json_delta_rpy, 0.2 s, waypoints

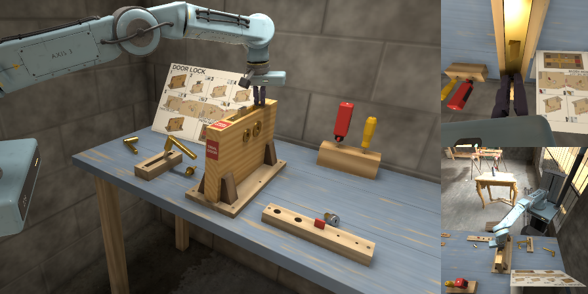R 800 74 239, 15 3 -99, -77 63 -10, 7. Base. Camera 353 -684 486, 36 83 -42, 92 -38 5

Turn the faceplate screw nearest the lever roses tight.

{"arm": {"position": {"x": 2.8, "y": 0.3, "z": -0.1}, "rotation": {"roll": 3.8, "pitch": 0.8, "yaw": -26.0}, "grip": 0.00}}
